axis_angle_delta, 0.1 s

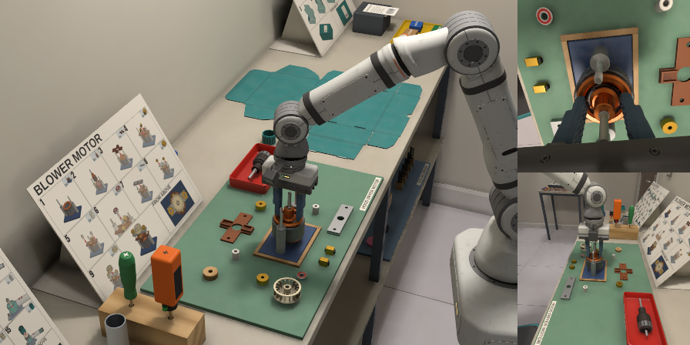R 548 40 97, 0 0 -100, 97 -26 0, 38. Camera 421 1345 1067, 12 -82 -55, -99 -14 0

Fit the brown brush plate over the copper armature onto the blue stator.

position: 0.0 0.0 0.2
